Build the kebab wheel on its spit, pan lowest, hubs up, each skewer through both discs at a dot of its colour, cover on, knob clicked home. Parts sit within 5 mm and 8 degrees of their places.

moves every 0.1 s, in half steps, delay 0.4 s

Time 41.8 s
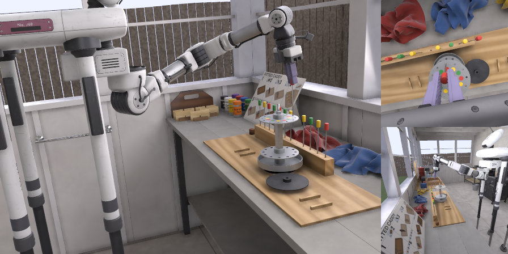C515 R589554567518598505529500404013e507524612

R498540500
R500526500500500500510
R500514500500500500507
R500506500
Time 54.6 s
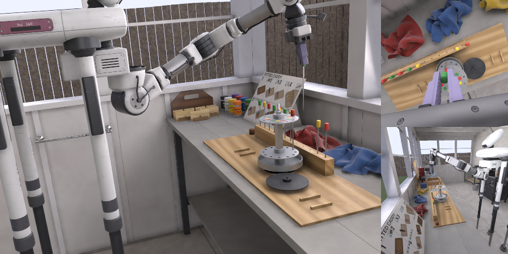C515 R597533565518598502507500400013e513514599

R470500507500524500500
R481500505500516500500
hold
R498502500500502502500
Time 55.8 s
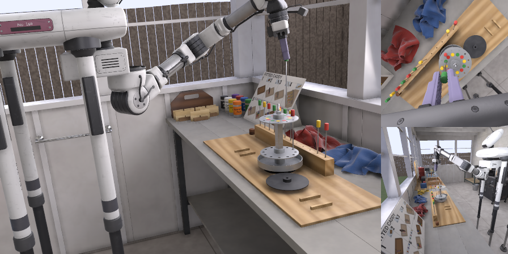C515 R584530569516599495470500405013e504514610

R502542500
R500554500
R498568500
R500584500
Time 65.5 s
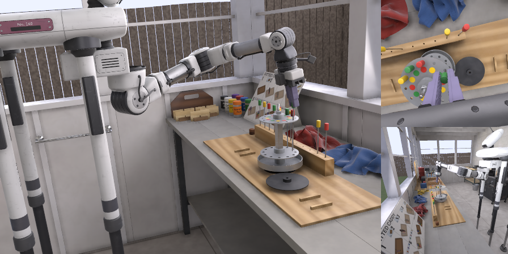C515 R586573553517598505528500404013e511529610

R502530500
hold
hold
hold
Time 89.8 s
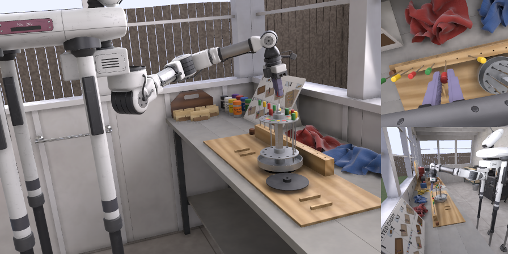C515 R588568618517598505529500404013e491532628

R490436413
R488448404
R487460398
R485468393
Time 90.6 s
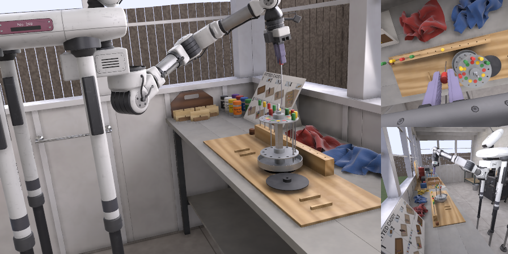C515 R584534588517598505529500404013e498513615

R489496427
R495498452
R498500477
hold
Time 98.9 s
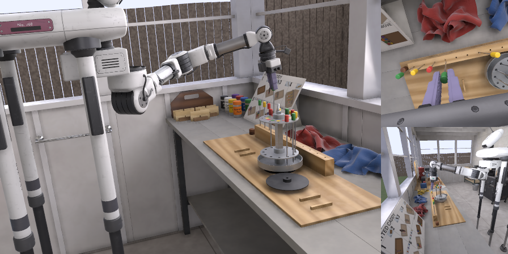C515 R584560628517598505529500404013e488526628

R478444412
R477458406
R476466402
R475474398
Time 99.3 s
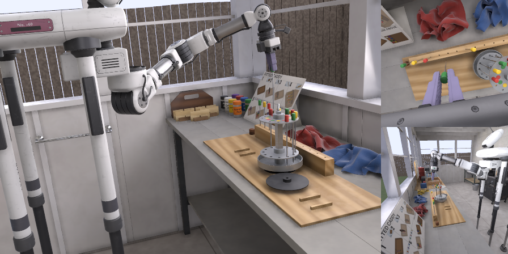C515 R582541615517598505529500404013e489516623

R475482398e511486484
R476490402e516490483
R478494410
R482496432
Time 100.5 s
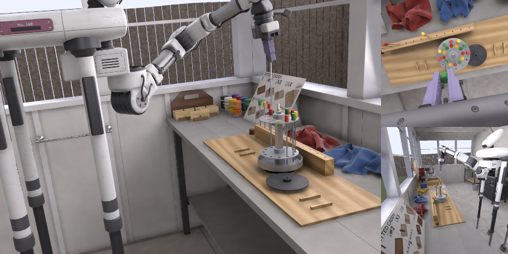C515 R570530570517598505529500404013e493507615

R479526512
R489532506
R496536501
R500540502
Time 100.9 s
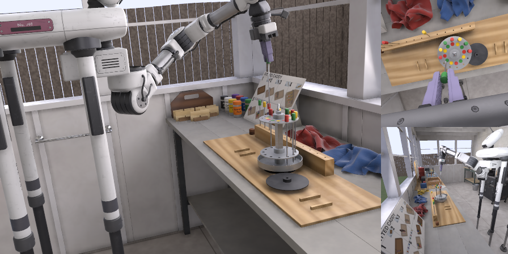C515 R568531571517598505529500404013e490507617

R500544500
R500560500
R498576500
R498586500
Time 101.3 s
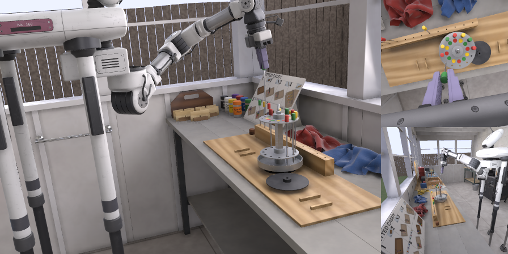C515 R565538573518598505529499404013e487511622

R500590500e503546519
R500590500e503548517
R498586500
R498570500
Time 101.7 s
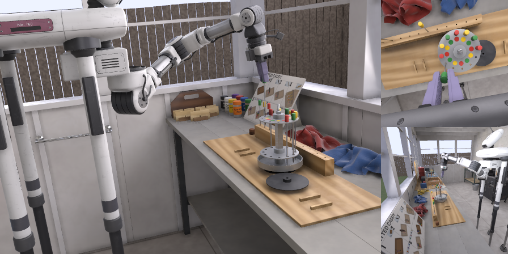C515 R565551573517598505529500404013e487516625

R500550500
R500536500
R500524500500500500510
R498514500500500500507
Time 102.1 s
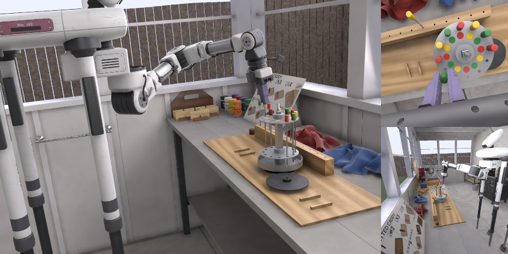C515 R565570573517598505529500404013e487526629

hold
R500500500
hold
hold
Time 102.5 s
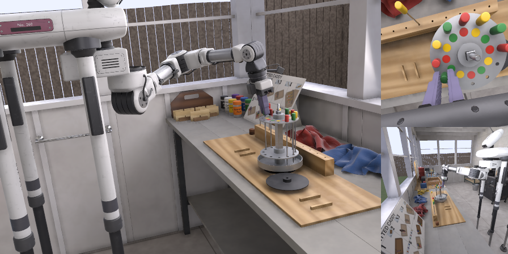C515 R564579573517598505529499404013e487530630

R500484500
R504468503500500500514
R516458511
R532458524
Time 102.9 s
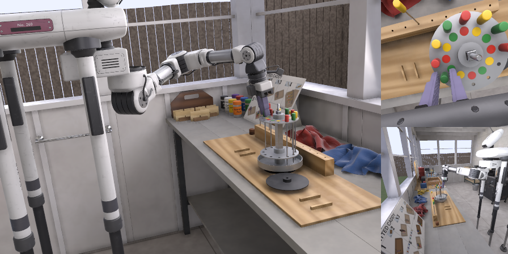C515 R564580573518598505529499404020e487530630

R553474541
R570494552502500502500
R577510557
R577516557
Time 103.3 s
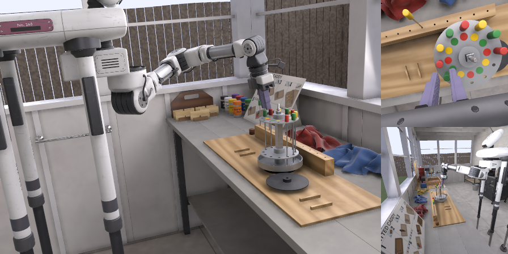C515 R567573575518598505529499404020e487527629

R569518554
R560520548
R546516535
R532512522
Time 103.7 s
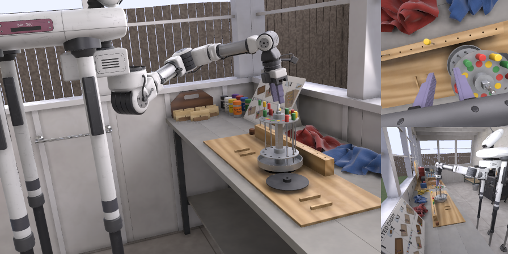C515 R584572588516599505529500404034e495528625

R516506511
hold
hold
hold
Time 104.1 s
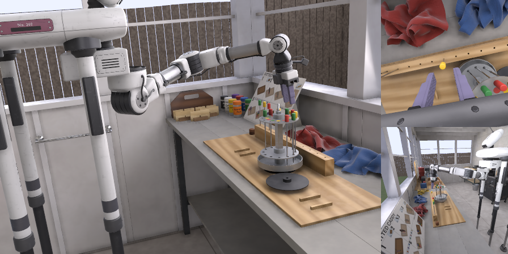C515 R594575596516599505529500404034e500531621

R500516502
R500532502
R500542502
R500544502
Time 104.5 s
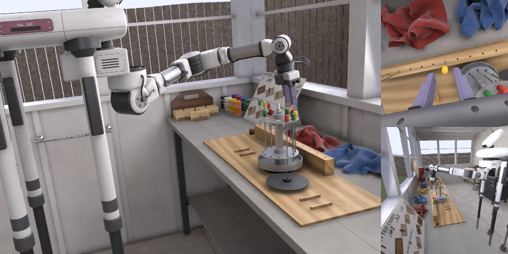C515 R594576596516598505529500404034e500531621

R500540500
R500530500
R500518500
hold
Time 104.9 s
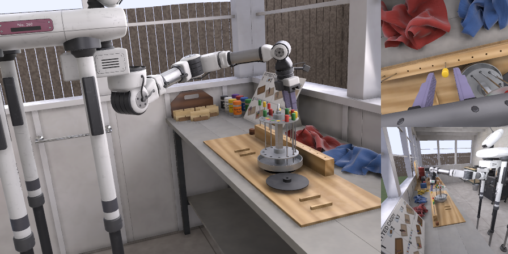C515 R594583596517598505529501404034e500534622

hold
R500500500500500500474
hold
hold
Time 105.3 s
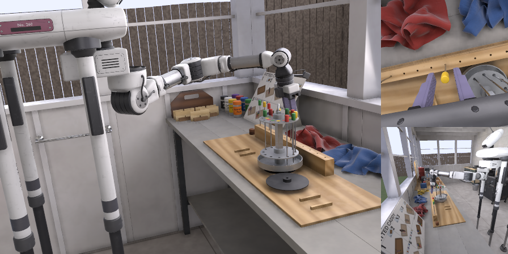C515 R594588597517598505529500404034e500537623

hold
hold
hold
R500496500
R500480500
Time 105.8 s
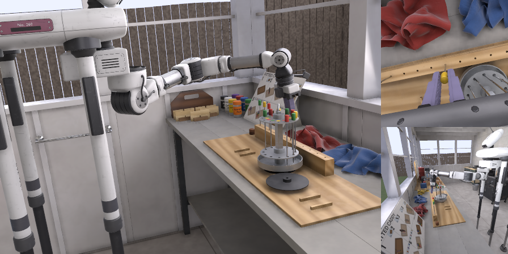C515 R594588597517598505529500404013e500537623

R500458500
R498430500
R498408498e502464488
R501396496
R499392494
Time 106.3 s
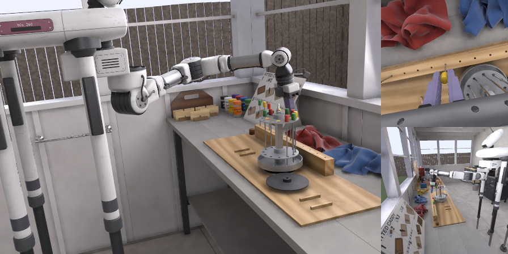C515 R594587597517598505529500404013e500536623

R496390487
R494392477
R491398462
R486408444
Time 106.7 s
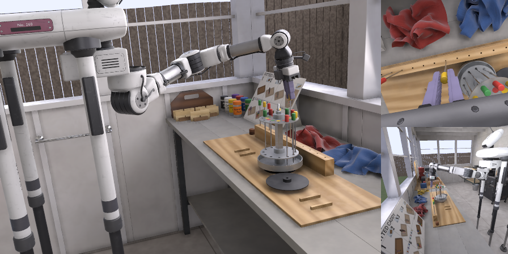C515 R594568596517598505529500404013e500528620

R477424428
R471438417
R462460409
R455478402
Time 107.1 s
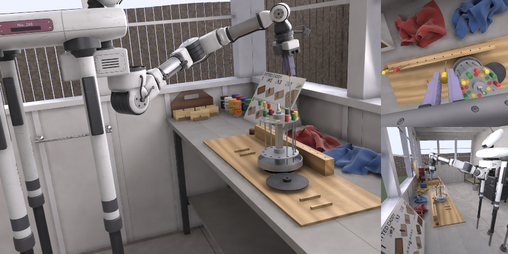C515 R593545591517598505529500404013e502516613

R452490408
R451496415
R461500438
R473502460
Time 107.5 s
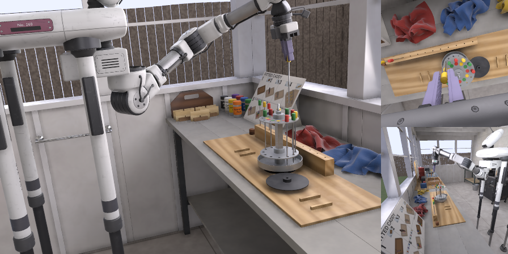C515 R587531573517598506529500404013e503508607

R485502481
R495500493
hold
hold
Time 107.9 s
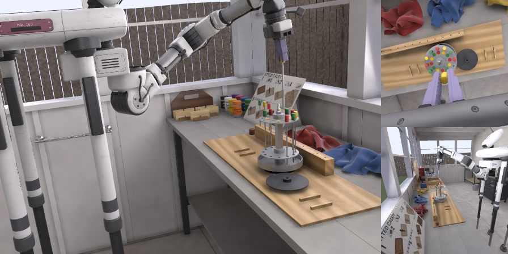C515 R577530556517598506529501404013e502505605

R492506490
R483514481498500498500
R481522480
R485528485498500498500
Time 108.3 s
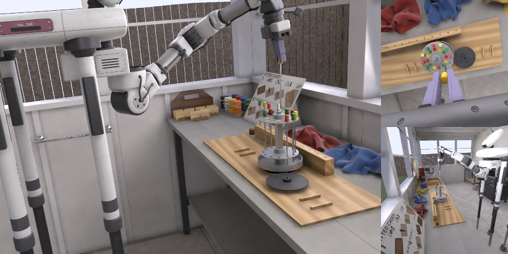C515 R575530553517598505529500404013e502504605

R491534492
R498536498
R500538500e506522511
R500544500
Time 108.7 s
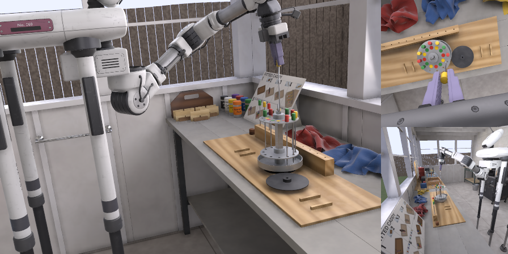C515 R572532550518598505529500404013e501505606

R500560500
R500576500
R500586502
R500590502
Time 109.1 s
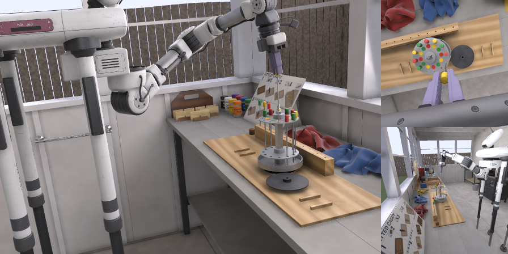C515 R571540549518598505529499404013e501508609

R500588500
R500584500
R500570500
R500552500
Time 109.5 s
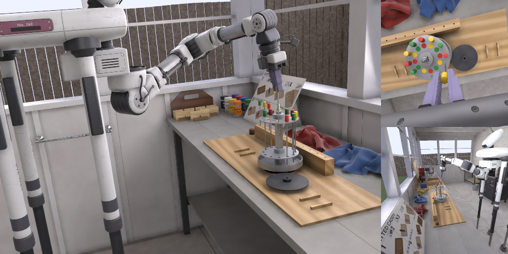C515 R571556549518598505529499404013e502515613

R500536500
R500524502500500500510
R500514502500500500507
hold
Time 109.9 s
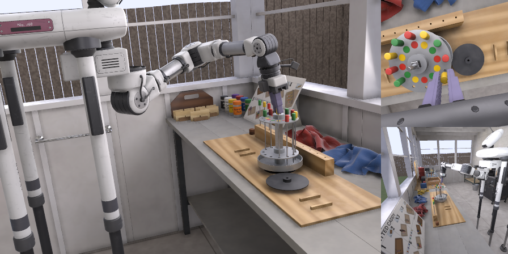C515 R571575549518598505529499404013e503524616

hold
hold
hold
R500480500
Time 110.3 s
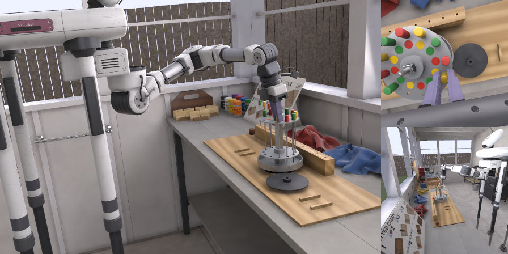C515 R571580549518598505529499404015e504525616

R500458500500500500514
R502434511e492478499
R503422529e485476503
R508444565
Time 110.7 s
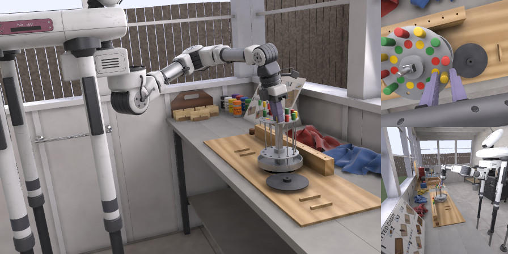C515 R571580549518598505529499404020e504525616

R511476594502500502500
R514496610
R514502610
R514506610
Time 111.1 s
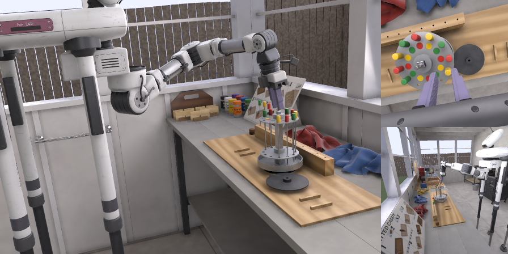C515 R572567552518598505529499404032e501521616

R514510610500500502500
R514514610
R514518610
R512520610
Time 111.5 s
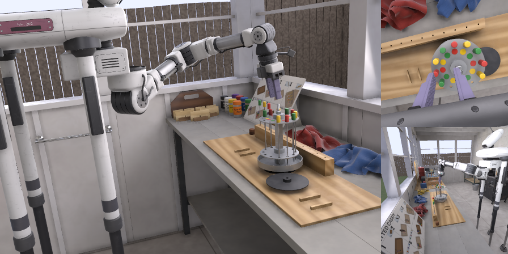C515 R574564574517598505529500404034e493522624

R512522608
R514524609
R514524609502500498500
R513522602
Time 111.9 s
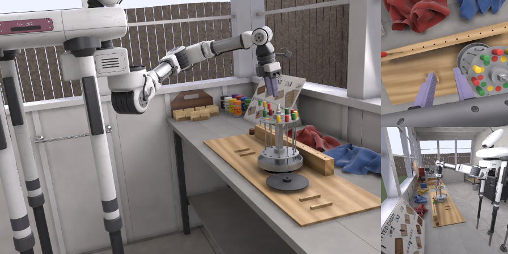C515 R577567601516599504529499404034e484527631

R511520594
R509516573
R505510548
R504504523
